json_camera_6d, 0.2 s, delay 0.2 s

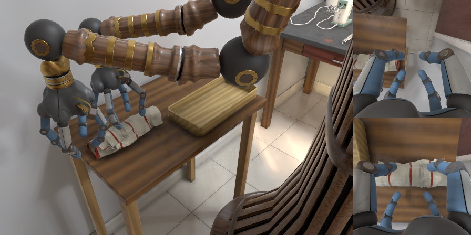R -180 -7 998, 25 88 41, -97 20 16, 110, tips 0 -65 179, 64 0 178, 0 64 179, -65 0 178. L -255 64 779, 4 79 61, 6 61 -79, 60, tips 0 40 179, 39 0 179, 0 -40 179, -40 0 179. Base. Camera 679, -4 -79 -61
{"right": {"position": [-0.180, -0.007, 0.998], "rotation": [-0.062, 0.436, -0.898, -0.967, 0.195, 0.162], "gripper": 0.110, "thumb": [0.000, -0.065, 0.179], "index": [0.064, 0.000, 0.178], "middle": [0.000, 0.064, 0.179], "ring": [-0.065, 0.000, 0.178]}, "left": {"position": [-0.255, 0.064, 0.779], "rotation": [0.998, -0.066, 0.021, 0.057, 0.607, -0.793], "gripper": 0.060, "thumb": [0.000, 0.040, 0.179], "index": [0.039, 0.000, 0.179], "middle": [0.000, -0.040, 0.179], "ring": [-0.040, 0.000, 0.179]}, "base": [0.000, 0.000, 0.000]}

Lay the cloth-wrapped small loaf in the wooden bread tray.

{"right": {"position": [-0.185, 0.005, 1.019], "rotation": [-0.073, 0.393, -0.917, -0.957, 0.231, 0.176], "gripper": 0.112, "thumb": [0.000, -0.066, 0.179], "index": [0.065, 0.000, 0.178], "middle": [0.000, 0.066, 0.179], "ring": [-0.066, 0.000, 0.179]}, "left": {"position": [-0.255, 0.065, 0.779], "rotation": [0.998, -0.067, 0.020, 0.057, 0.607, -0.793], "gripper": 0.060, "thumb": [0.000, 0.039, 0.179], "index": [0.039, 0.000, 0.180], "middle": [0.000, -0.040, 0.179], "ring": [-0.040, 0.000, 0.179]}, "base": [0.000, 0.000, 0.000]}
